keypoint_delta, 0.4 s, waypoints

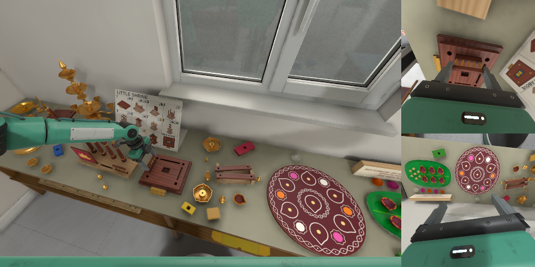R 587 255 259, 0 100 0, -100 0 0, 110. L -249 686 454, 25 97 -6, 26 0 97, 73. Base. Head 0 47. Camera 773, 0 73 68, 100 0 0

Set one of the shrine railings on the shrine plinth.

R500501502499499500499499500 L500503501498501490503501509 B500500500 E500500
